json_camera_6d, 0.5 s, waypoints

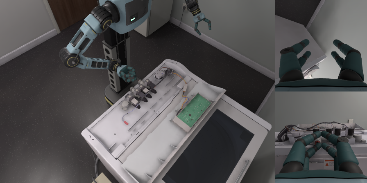R -23 -90 1107, 70 43 -57, -69 61 -39, 0, tips 19 -6 130, 19 7 130, -19 8 130, -19 -6 130. L 503 -457 1350, 50 83 25, 82 -36 -44, 60, tips 19 38 131, 19 -38 131, -19 -38 131, -19 38 131. Camera 1902, 2 -54 -84
{"right": {"position": [-0.023, -0.090, 1.107], "rotation": [-0.171, -0.668, -0.724, -0.691, 0.605, -0.395], "gripper": 0.000, "thumb": [0.019, -0.006, 0.130], "index": [0.019, 0.007, 0.130], "middle": [-0.019, 0.008, 0.130], "ring": [-0.019, -0.006, 0.130]}, "left": {"position": [0.503, -0.457, 1.350], "rotation": [0.275, -0.423, 0.864, 0.823, -0.361, -0.439], "gripper": 0.060, "thumb": [0.019, 0.038, 0.131], "index": [0.019, -0.038, 0.131], "middle": [-0.019, -0.038, 0.131], "ring": [-0.019, 0.038, 0.131]}}

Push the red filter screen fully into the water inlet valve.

{"right": {"position": [-0.002, -0.088, 1.107], "rotation": [-0.169, -0.671, -0.722, -0.685, 0.606, -0.403], "gripper": 0.000, "thumb": [0.019, -0.004, 0.130], "index": [0.019, 0.004, 0.129], "middle": [-0.019, 0.005, 0.129], "ring": [-0.019, -0.002, 0.129]}, "left": {"position": [0.504, -0.455, 1.350], "rotation": [0.275, -0.423, 0.863, 0.823, -0.361, -0.439], "gripper": 0.060, "thumb": [0.019, 0.038, 0.131], "index": [0.019, -0.038, 0.131], "middle": [-0.019, -0.038, 0.131], "ring": [-0.019, 0.038, 0.131]}}
